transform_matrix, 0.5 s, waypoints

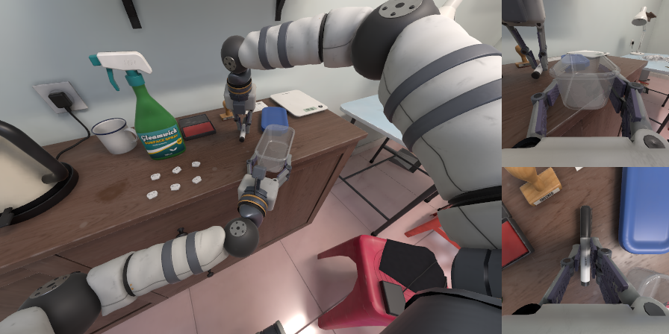R 595 -230 37, 27 -15 -95, -50 -87 0, 16. L 415 -235 27, 71 -71 -3, -71 -71 0, 78. Camera 132 -35 348, 63 -30 -72, -44 -90 0
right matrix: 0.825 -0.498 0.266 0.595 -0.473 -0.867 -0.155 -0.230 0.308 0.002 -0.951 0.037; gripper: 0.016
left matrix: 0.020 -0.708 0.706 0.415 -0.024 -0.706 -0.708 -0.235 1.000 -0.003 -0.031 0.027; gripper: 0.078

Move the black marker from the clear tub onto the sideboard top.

right matrix: 0.826 -0.498 0.266 0.594 -0.473 -0.867 -0.154 -0.231 0.307 0.002 -0.952 0.027; gripper: 0.038
left matrix: 0.020 -0.709 0.705 0.415 -0.026 -0.705 -0.708 -0.235 0.999 -0.004 -0.033 0.027; gripper: 0.069
